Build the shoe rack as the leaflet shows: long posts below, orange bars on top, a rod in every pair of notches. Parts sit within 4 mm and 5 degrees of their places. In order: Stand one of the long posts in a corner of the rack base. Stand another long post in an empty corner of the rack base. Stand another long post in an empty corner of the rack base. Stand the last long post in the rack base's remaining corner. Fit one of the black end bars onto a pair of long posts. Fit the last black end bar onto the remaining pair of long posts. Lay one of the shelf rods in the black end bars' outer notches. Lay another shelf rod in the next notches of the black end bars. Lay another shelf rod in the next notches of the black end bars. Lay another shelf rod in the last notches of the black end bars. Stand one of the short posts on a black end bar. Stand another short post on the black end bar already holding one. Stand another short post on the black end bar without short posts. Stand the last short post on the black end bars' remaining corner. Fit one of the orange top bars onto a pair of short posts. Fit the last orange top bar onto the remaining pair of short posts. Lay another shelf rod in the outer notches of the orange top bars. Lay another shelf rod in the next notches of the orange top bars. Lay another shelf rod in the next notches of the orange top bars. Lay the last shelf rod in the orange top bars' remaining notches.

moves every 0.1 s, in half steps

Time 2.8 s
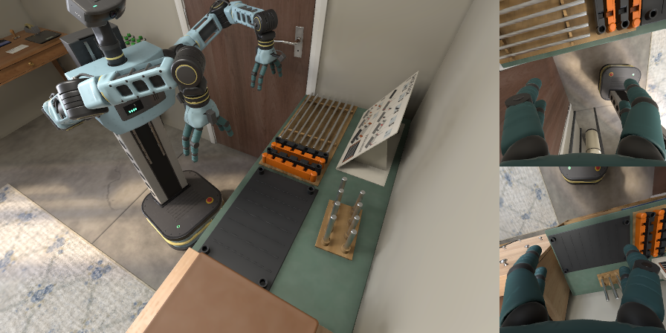C549 R462625381500600500570500572112t519434631i519566631m481566631r481434631e388589388 L508644492500600500431500428112t519566631i519434631m481434631r481566631e465599555

R496500500 L496498500t500499500i500501500m500501500r500499500
R479498494 Lt500488500i500512500m500512500r500488500
R452498482
R417498466 Lt500489500i500511500m500511500r500489500
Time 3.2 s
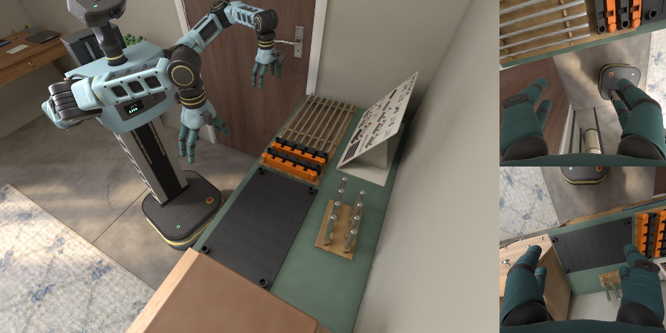C549 R460625380500600500569500572112t519434631i519566631m481566631r481434631e386588385 L508644492500600500431500428098t519557631i519442632m481442632r481558632e465599555

R390498454 Lt500489500i500511500m500511500r500489500
R374498448 Lt500489500i500511500m500511500r500489500
R365500446 Lt500489500i500511500m500511500r500489500
R364502448 Lt500489500i500511500m500511500r500489500
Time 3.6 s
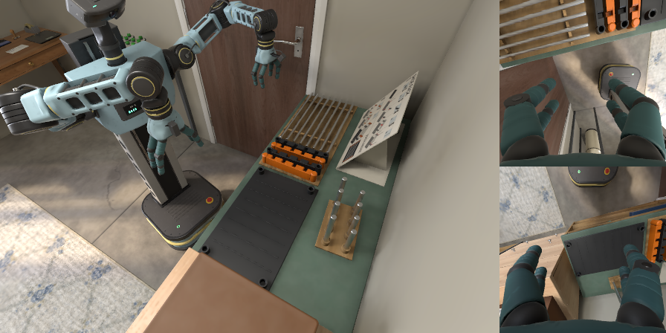C549 R442625372501600500569500572112t519434631i519566631m481566631r481434631e366584371 L508644492500600500431500428073t519544631i519454631m481454631r481546631e465599555

R364506450 Lt500489500i500511500m500511500r500489500
R362512455 Lt500489500i500511500m500511500r500489500
R361518461 Lt500488500i500511500m500511500r500489500
R359524467 Lt500495500i500511500m500511500r500489500
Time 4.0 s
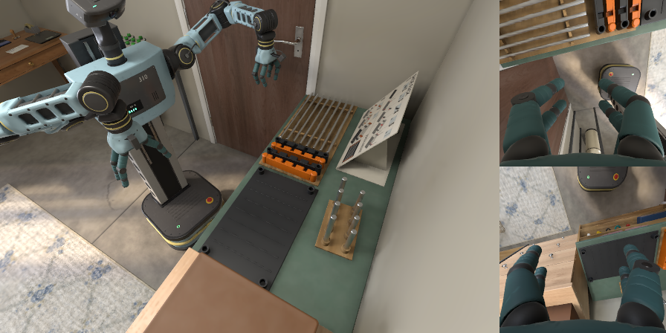C549 R419627364501600500569499572112t519434631i519566631m481566631r481434631e343587363 L508644492500600500431500428047t519530632i519467632m481467632r481533632e465599555

R360530475e372540484 Lt500495500i500505500m500505500r500495500
R360538481e373548494 Li500505499m500505499r500495499
R363544489 Lt500492498i500509497m500509497r500491497
R365552496 Lt500498499i500503499m500503499r500497499
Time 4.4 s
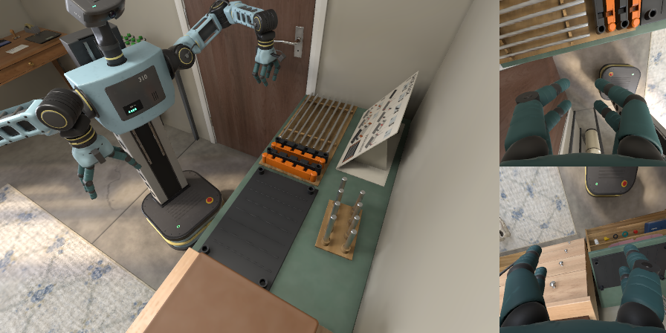C549 R394633360501600500569499572112t519434631i519566631m481566631r481434631e321595361 L508644492500600500431500428030t519523631i519476630m481476630r481524630e465599555

R368556502 Lt500501500
R370560508 Lt500503501i500498501m500498501r500502501
R373564514
R385560517
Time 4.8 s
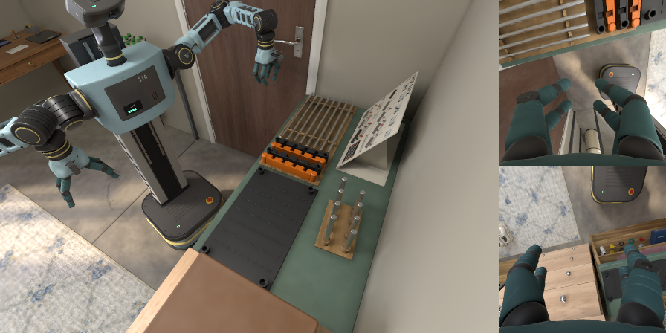C549 R373644362501600500569499572112t519434631i519566631m481566631r481434631e302611365 L508644492500600500431500428034t519525631i519475631m481475631r481525631e465599555

R405552515
R435536511
R464520507
hold
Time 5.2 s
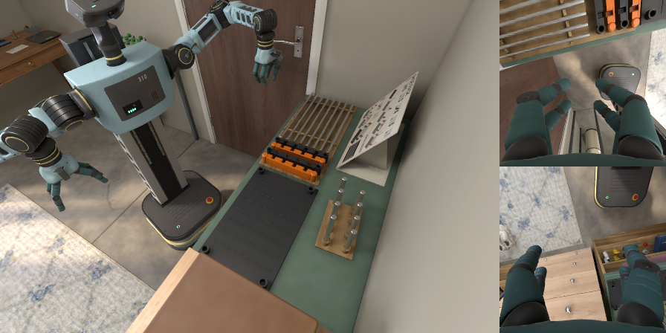C549 R362649363501600500569500572112t519434631i519566631m481566631r481434631e292623372 L508644492500600500431500428034t519525631i519475631m481475631r481525631e465599555

hold
hold
hold
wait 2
R496500502
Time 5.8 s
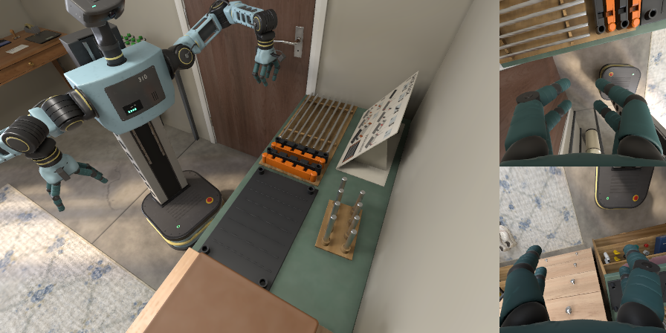C549 R362650363500600500569500572112t519434631i519566631m481566631r481434631e292623372 L508644492500600500431500428034t519525631i519475631m481475631r481525631e465599555

L496498502
hold
hold
L498500502
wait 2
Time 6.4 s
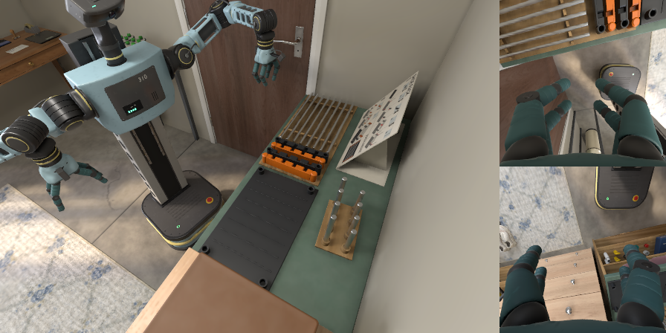C549 R362650363500600500569500572112t519434631i519566631m481566631r481434631e292623372 L508644492500600500431500428034t519525631i519475631m481475631r481525631e465599555

hold
L496500494494496502500
L492504477483490507500
L488506449465478515500e506522504
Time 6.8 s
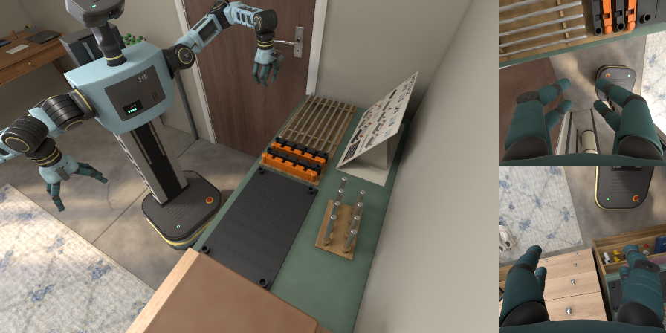C549 R362650363500600500569500572112t519434631i519566631m481566631r481434631e292623372 L508644491499600497432497427034t519525631i519475631m481475631r481525631e465600555

L483504415446466526500e510532503
L479492383429450540500e514544503
L479470353412436559500e520562500
L485436331400422582500e526572494
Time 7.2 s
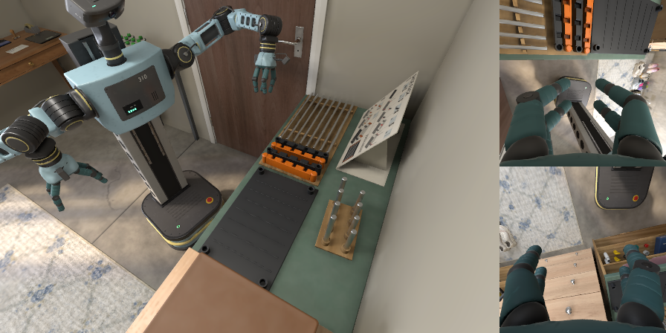C549 R362650363500600500569500572112t519434631i519566631m481566631r481434631e292623372 L504643469482587453463450422034t519525631i519475631m481475631r481525631e467607555

L500396319392412611500e533578483
L524356322393406641500
L557328335395408673500e543578457
L595322356401418702500e548574440
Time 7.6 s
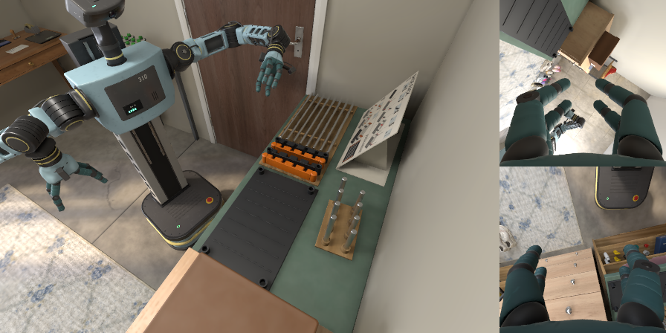C549 R362650363500600500569500572112t519434631i519566631m481566631r481434631e292623372 L508618439476522406554422468034t519525631i519475631m481475631r481525631e473621551

L633342375411432730500e550564422
L657390381423448749500e553552404
L659456375436464764500e552536390
L634530359451476771500
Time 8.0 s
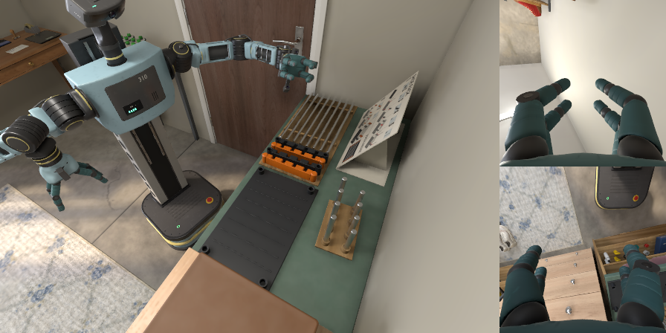C549 R362650363500600500569500572112t519434631i519566631m481566631r481434631e292623372 L531600421511472405597524504034t519525631i519475631m481475631r481525631e482630536

L589596355465484770500
L540638371476484755500e530496389
L503654408482478732500e519486414
L486652451488464708500e511478441
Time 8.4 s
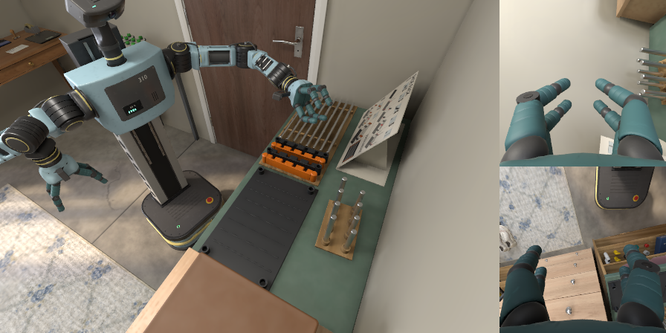C549 R362650363500600500569500572112t519434631i519566631m481566631r481434631e292623372 L543622398546509412470595494034t519525631i519475631m481475631r481525631e488630518

R498498502 L483642489496446687500e508474451
L487624517509434666500e506466453
L487596537521428641500e506456449
L484564549531432612500e504452450
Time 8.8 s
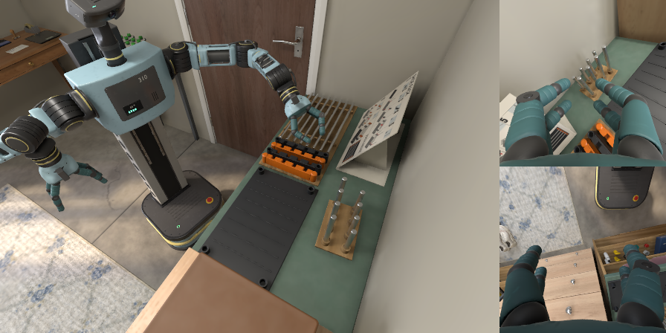C549 R362650363500600500569500572112t519434631i519566631m481566631r481434631e292624372 L541644401544557431411535472034t519525631i519475631m481475631r481525631e489625511

Re500494498 L478534556535440588500e500452454
L474514554533450570500e499456456
L472500548528460556500e497464462
L473492540523468542500e496468472
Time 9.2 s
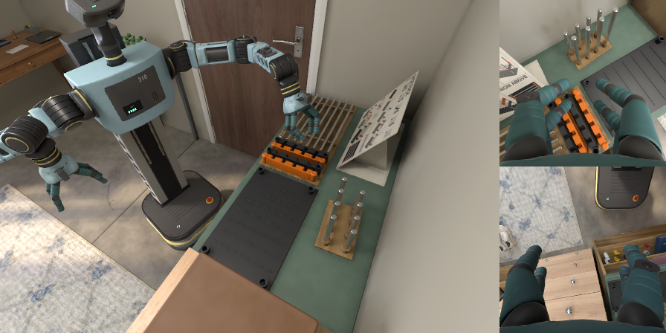C549 R362650363500600500569500572112t519434631i519566631m481566631r481434631e291623372 L536647410531583454414505450034t519525631i519475631m481475631r481525631e489618504

L478492532518478531500
L486492521513486517500
hold
hold
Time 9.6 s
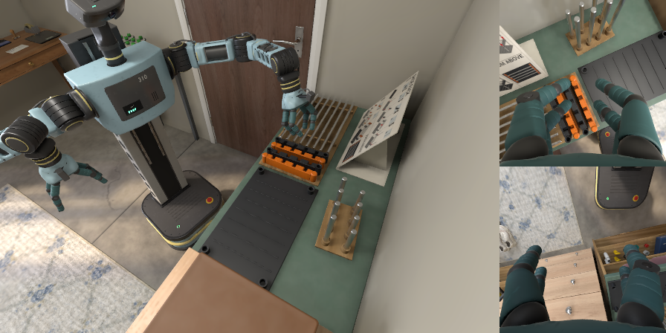C549 R362650363500600500569500572112t519434631i519566631m481566631r481434631e291623372 L534647413526589463418500443034t519525631i519475631m481475631r481525631e489615502

hold
hold
B503498501
B510494504
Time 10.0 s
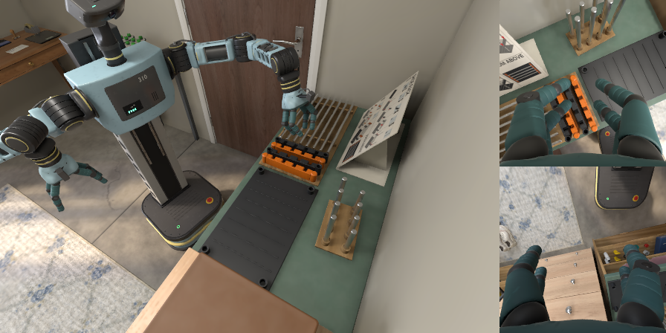C549 R362649363500600500569500572112t519434631i519566631m481566631r481434631e292623371 L534646413526589463418500443034t519525631i519475631m481475631r481525631e489615501

B520487508
B531481512
B540475516
L500502494 B547471519
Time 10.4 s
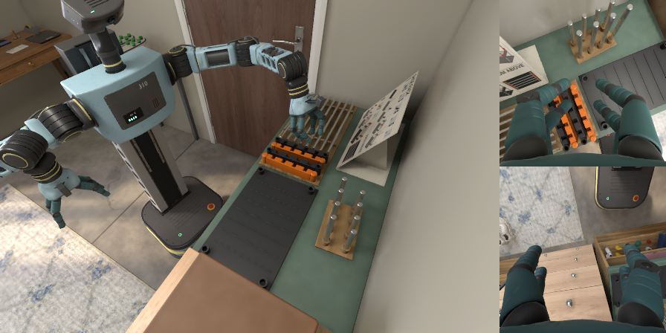C549 R371649347500600500566500575112t519434631i519566631m481566631r481434631e299623356 L541646404527589464420500440034t519525631i519475631m481475631r481525631e491615492

B552467521
B556466522
B558465523
B558465523
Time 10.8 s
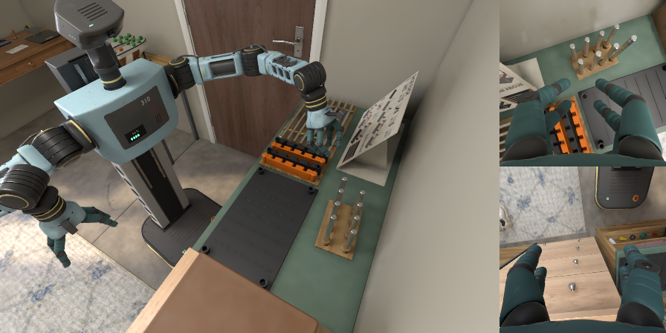C549 R386650321500600500562500579112t519434631i519566631m481566631r481434631e313623326 L552647388530589466424501435034t519525631i519475631m481475631r481525631e497615474

B555466522
B551469520
B544473518
L496496506498500500500 B536477515
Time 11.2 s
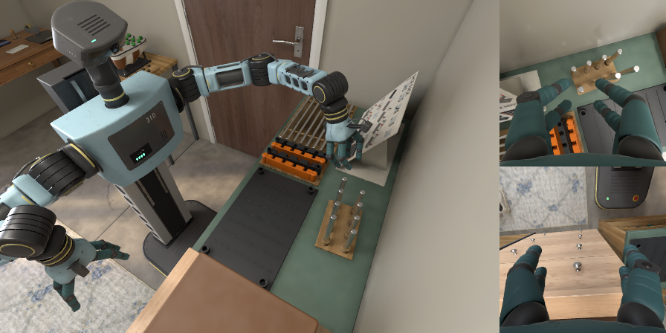C549 R401650298500600501557500582112t519434631i519566631m481566631r481434631e329623299 L563647376532589468428501431034t519525631i519475631m481475631r481525631e503615458

B527483511
B517489507
hold
hold
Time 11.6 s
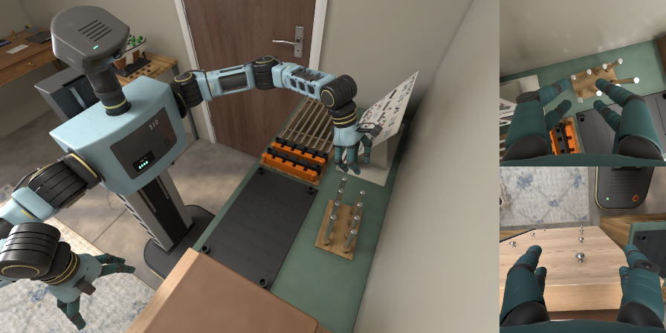C549 R406650292500600501555500583112t519434631i519566631m481566631r481434631e335623289 L566647372532589468429500429034t519525631i519475631m481475631r481525631e506615452

hold
hold
hold
hold
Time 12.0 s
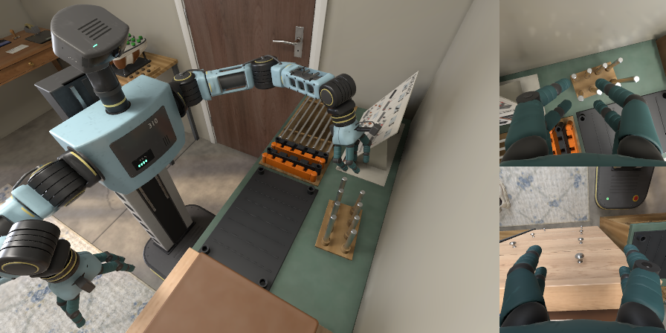C549 R406650293500600500556500583112t519434631i519566631m481566631r481434631e335623289 L566647373532589468429500430034t519525631i519475631m481475631r481525631e506615452

hold
hold
hold
hold
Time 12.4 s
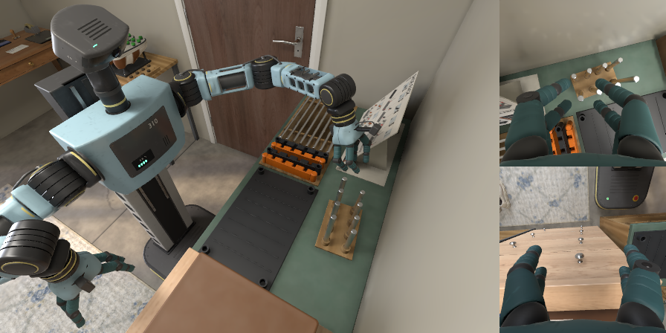C549 R406650293500600500556500583112t519434631i519566631m481566631r481434631e335623289 L566646373532589468429500429034t519525631i519475631m481475631r481525631e506615452

L500504502
L500526504
L500552506
L501574508
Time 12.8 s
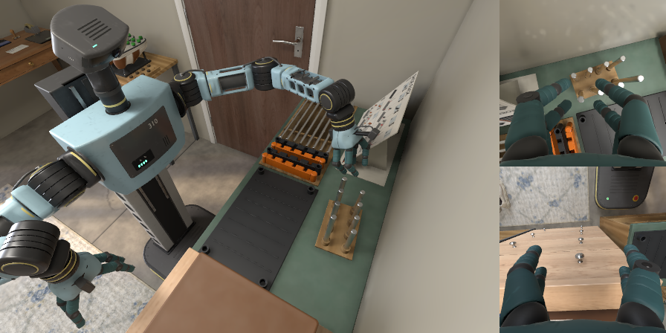C549 R406650293500600500556500583112t519434631i519566631m481566631r481434631e335623289 L566652373532589468429500430034t519525631i519475631m481475631r481525631e506616453

L503580508
L501574508
L498562504
L498550504
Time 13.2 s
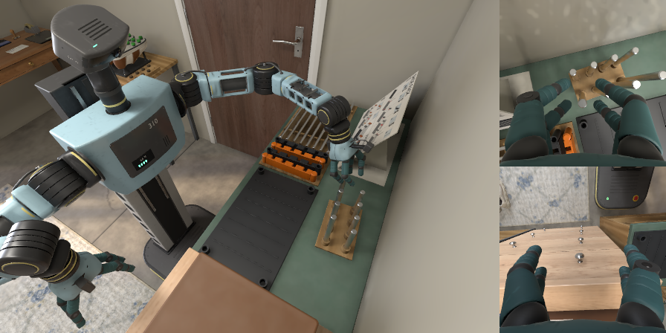C549 R406650293500600500556500583112t519434631i519566631m481566631r481434631e335623289 L567663374532589468429500430034t519525631i519475631m481475631r481525631e506621454

L498542502
L498528502
hold
hold
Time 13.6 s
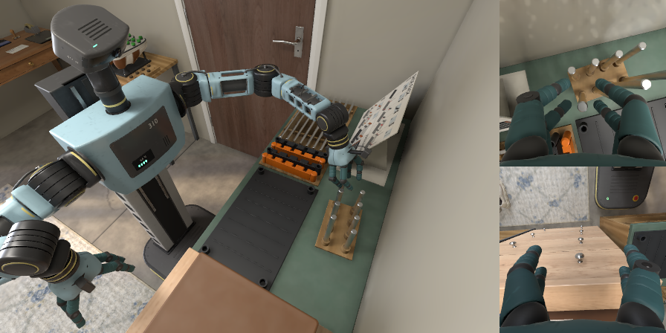C549 R406650293500600500556500583112t519434631i519566631m481566631r481434631e335623289 L567668374532589468429500430034t519525631i519475631m481475631r481525631e506624455

L498500502
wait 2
Lt500497500i500502500m500508502r500492502
Lm500518494r500482494
Li500502500m500518494r500482494
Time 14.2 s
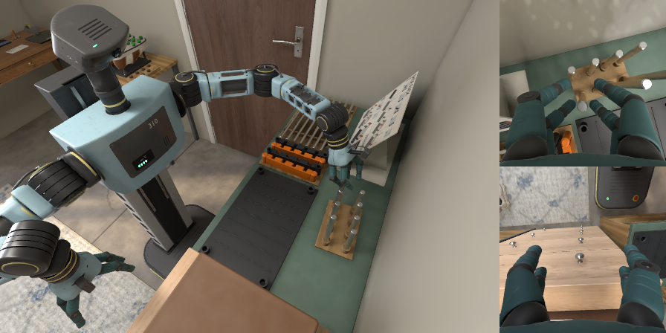C549 R406650293500600500556500583112t519434631i519566631m481566631r481434631e335623289 L567668374532589468429500430030t519523631i519476631m481485630r481515630e506624455

Lm500518493r500482493
Lm500517492r500483492
hold
hold
hold
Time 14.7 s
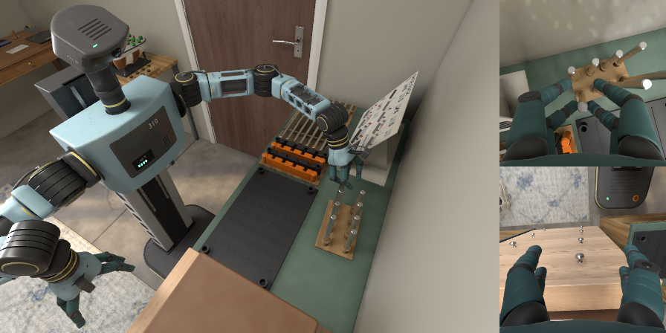C549 R406650293500600500556500583112t519434631i519566631m481566631r481434631e335623289 L567668374532589468429500430029t519522631i519477631m481487629r481513629e506624455

hold
L500472502
Re502498498 L496446500e502474494
L482414495500502500500
L461402489500506500500
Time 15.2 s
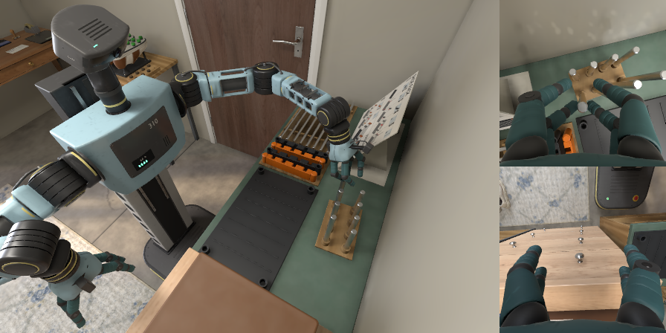C549 R406650293500600500556500583112t519434631i519566631m481566631r481434631e335623289 L566662374532589468429500430029t519522631i519477631m481487629r481513629e506621455

L426424478500510500500
L395458468500514500500
L375488462500518500500
L366502458500520502500
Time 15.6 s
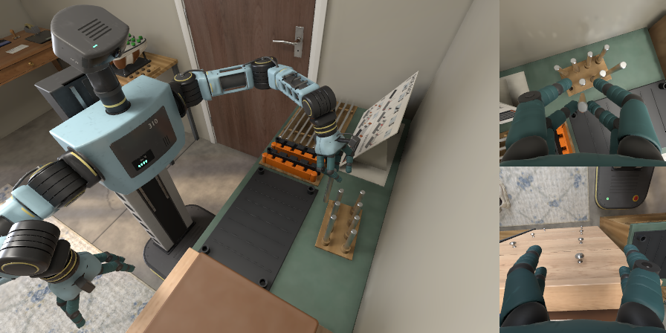C549 R406650293500600500556500583112t519434631i519566631m481566631r481434631e335623289 L552652369530589466424501435029t519522631i519477631m481487629r481513629e505618457

L362508459500520502500e500498500
L362510457500520502500e501498492
L360510457500520502500e503494482
L360510457500520502500e504496474
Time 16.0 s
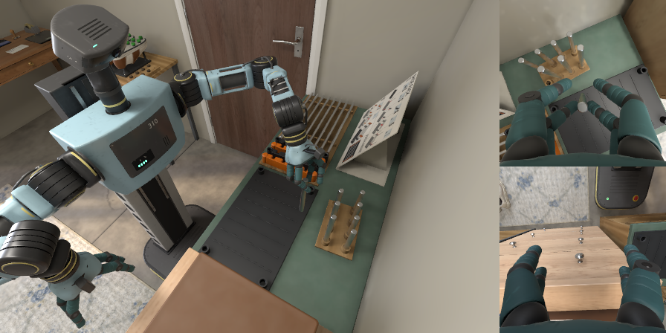C549 R406650293500600500556500583112t519434631i519566631m481566631r481434631e335623289 L529654361527589463418501443029t519522631i519477631m481487629r481513629e505617457

L360510457500520502500
L362510457500520502500
L362510459500520502500
L362510459500520502500
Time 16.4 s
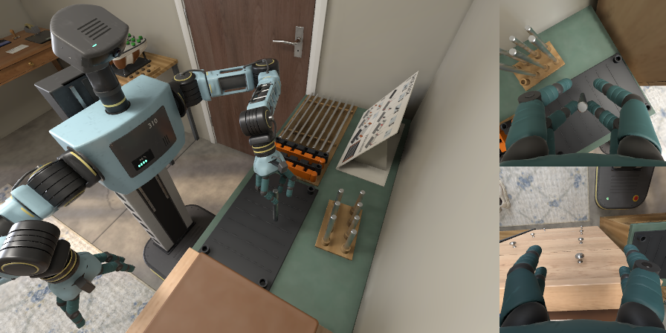C549 R406650293500600500556500583112t519434631i519566631m481566631r481434631e335623289 L507655354522589460412501453029t519522631i519477631m481487629r481513629e506617451

L362510459500520502500e501494432
L362508459500520502500e498492426
L362508459500520502500e494490418
L362508459498520502500e487492411
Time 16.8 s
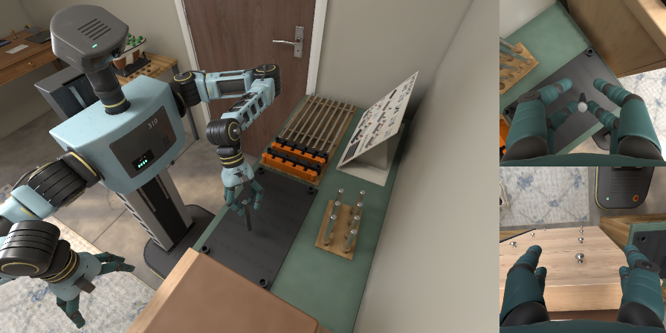C549 R406650293500600500556500583112t519434631i519566631m481566631r481434631e335623289 L484657346517589458407501463029t519522631i519477631m481487629r481513629e506616438

L364508458498520500500
L369508460498520500500
L385508465500518500500
L408506473500514502500
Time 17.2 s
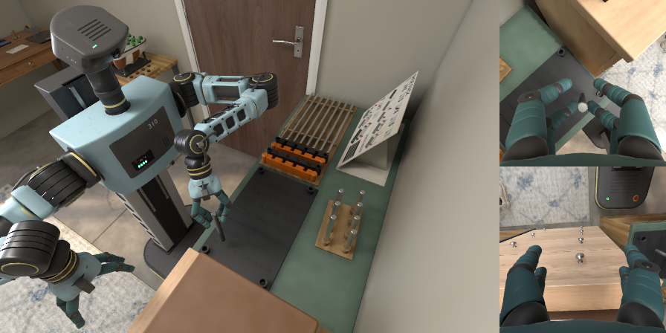C549 R406650293500600500556500583112t519434631i519566631m481566631r481434631e335623289 L462658339513589456404501473029t519522631i519477631m481487629r481513629e502615422

L441504485
hold
hold
hold
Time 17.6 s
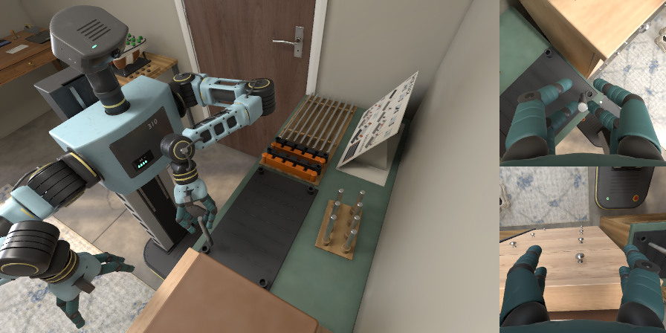C549 R406650293500600500556500583112t519434631i519566631m481566631r481434631e335623289 L454659337511589456403500476029t519522631i519477631m481487629r481513629e500615417

hold
hold
hold
L500498504
L502498504
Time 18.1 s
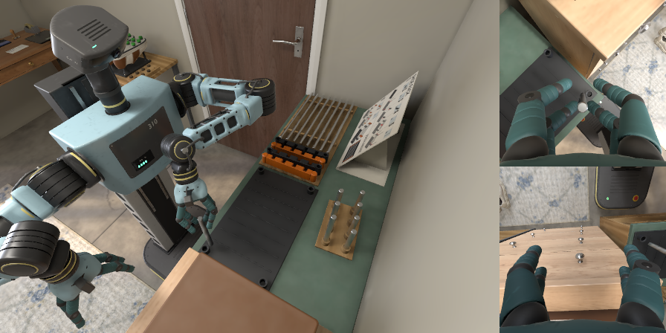C549 R406650293500600500556500583112t519434631i519566631m481566631r481434631e335623289 L454659337511589456403500477029t519522631i519477631m481487629r481513629e500615417

hold
hold
hold
L486500499
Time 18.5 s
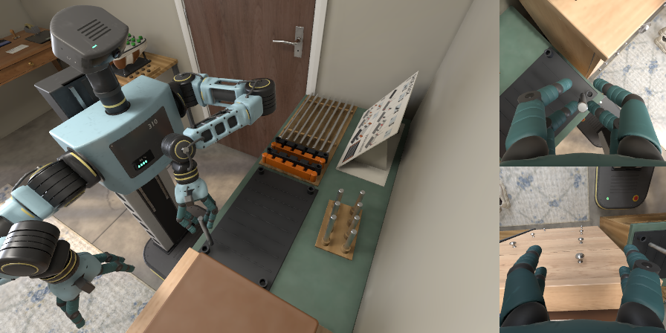C549 R406650293500600500556500583112t519434631i519566631m481566631r481434631e335623289 L455659337511589456403500477029t519522631i519477631m481487629r481513629e500615417

L474502496498500498500
L465504495
L465504495
L476506498
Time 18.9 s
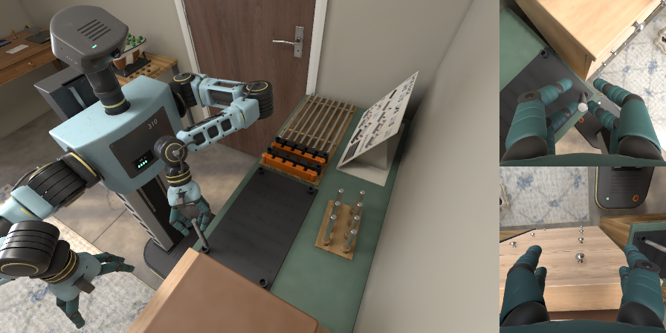C549 R406650293500600500556500583112t519434631i519566631m481566631r481434631e335623289 L450660336512589455403501477029t519522631i519477631m481487629r481513629e499615413

L486508499
L494514502
L496518502500502500500
L498524504
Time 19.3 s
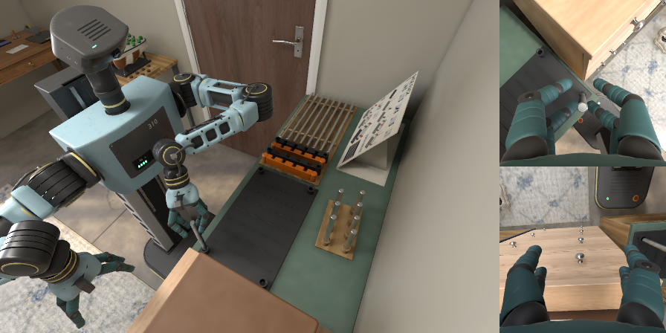C549 R406650293500600500556500583112t519434631i519566631m481566631r481434631e335623289 L449662335511589455403501477029t519522631i519477631m481487629r481513629e498616412

L498528504e502508502
L498530504
L500528502
L500522502
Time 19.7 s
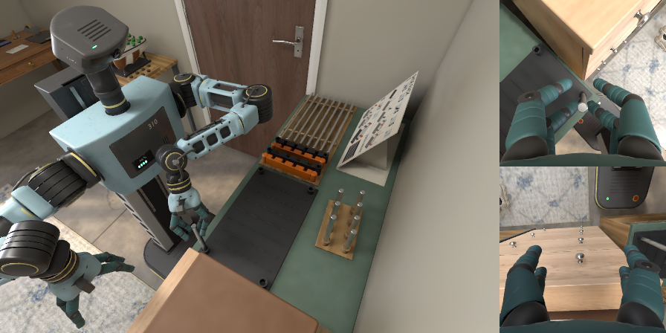C549 R406650293500600500556500583112t519434631i519566631m481566631r481434631e335623289 L448667335511589456403501477029t519522631i519477631m481487629r481513629e498617412

L500514502
hold
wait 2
Lm500509497r500492497
L500496502m500501500r500501500
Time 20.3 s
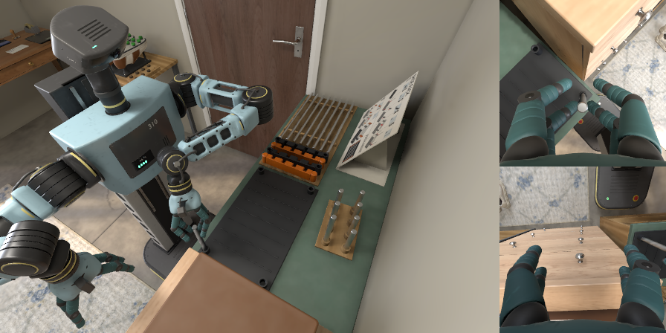C549 R406650293500600500556500583112t519434631i519566631m481566631r481434631e335623289 L448669335511589455403501477029t519522631i519477631m481487629r481513629e498618412

L500474502t500502500i500498500m500498500r500502500
L502446504500498500500t500503500i500497500m500496500r500503500
L519412507500496500500t500503500i500499500
L539398513500494500500m500497500r500503500e510456529
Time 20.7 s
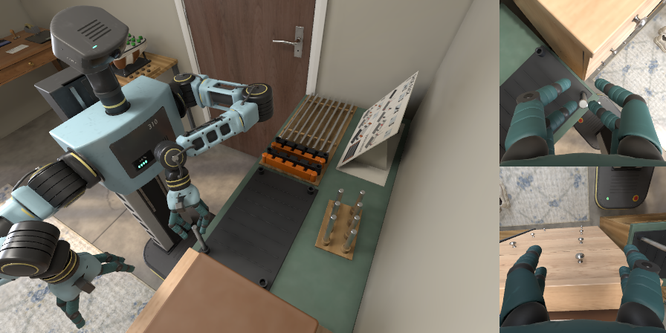C549 R406650293500600500556500583112t519434631i519566631m481566631r481434631e335623289 L449662335511589456403501476033t519525631i519475631m481483629r481516629e498616413

L572410521500490500500m500494501r500506501e520462553
L600438528500486500500i500499500m500494501r500507501
L623472533500482500500r500506502
L633496534500480500500m500496501
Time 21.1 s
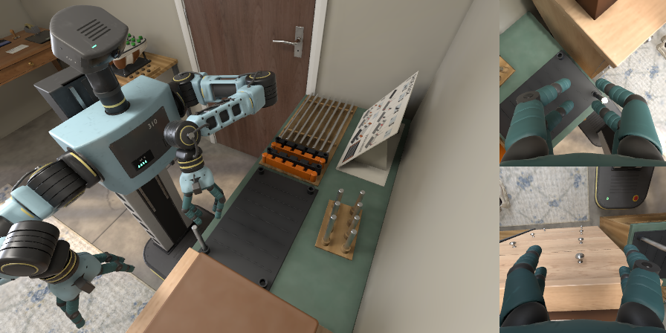C549 R406650293500600500556500583112t519434631i519566631m481566631r481434631e335623289 L464650339514589456405500470034t519525631i519475631m481478630r481522630e502611423

L635508536500480500500
L635512536500480500500r500501500
L635512536500480498500r500501500e512512573
L635514536500480498500
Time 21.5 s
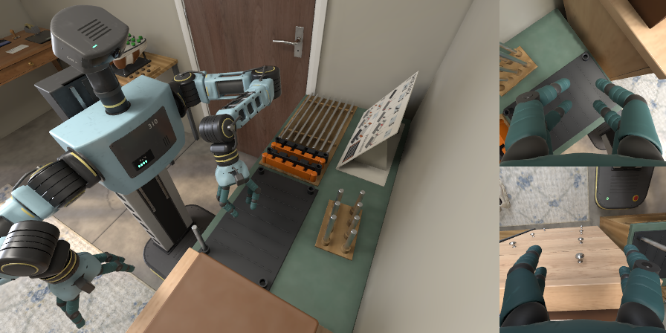C549 R406650293500600500556500583112t519434631i519566631m481566631r481434631e335623289 L487651344518589458409500459035t519525631i519475631m481475631r481524631e506615437

L635514536500480498500
L633514536500480500500
L635514536500480500500
L635514536500480500500
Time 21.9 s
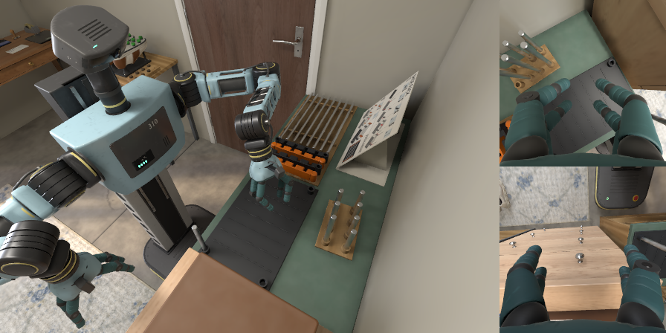C549 R406650293500600500556500583112t519434631i519566631m481566631r481434631e335623289 L509654350523589461414500449035t519526631i519475631m481475631r481525631e506617447

L635512536500480498500
L633512536500480498500e499506518
L633514536500480498500e499500512
L633514536500480498500
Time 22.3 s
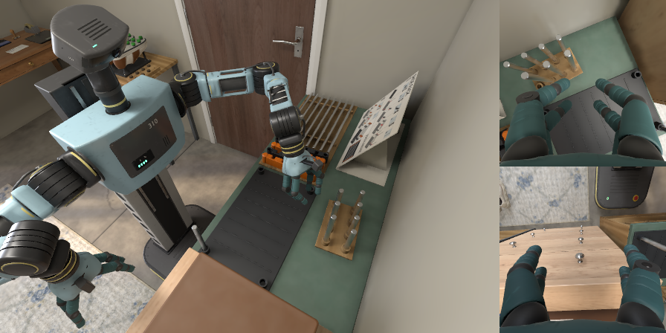C549 R406650293500600500556500583112t519434631i519566631m481566631r481434631e335623289 L532656356527589464420499440035t519526631i519475631m481475631r481525631e506619451

L635512536500480498500
L631512534500482498500
L615510529500484498500
L590508523500486498500
